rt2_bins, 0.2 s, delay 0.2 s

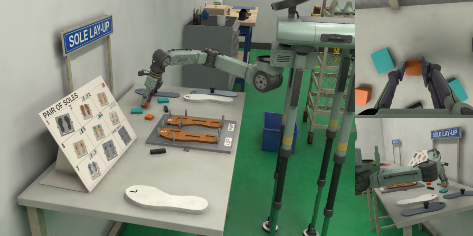R 821 121 37, 37 -2 -93, -5 -100 0, 37. Base. Camera 251 1784 712, 21 -89 -40, -97 -24 1

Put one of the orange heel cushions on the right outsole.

0 104 138 150 126 134 155 201 128 128 128
